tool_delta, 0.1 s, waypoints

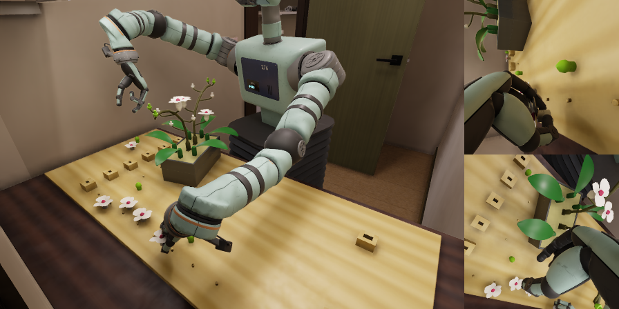R -302 228 700, -38 76 -53, 74 59 32, 17, tips 13 19 105, 12 61 105, 6 36 62. L -158 426 383, -54 84 -10, 18 0 -98, 4, tips 15 -26 91, 16 -47 92, 5 -37 54. Base. Camera 474, -1 49 87, 100 3 0

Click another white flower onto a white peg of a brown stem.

R500500500500500500501t500500500i500500500m500500500 L496503481501500499496t500496498i501504498m500500500 B500501500
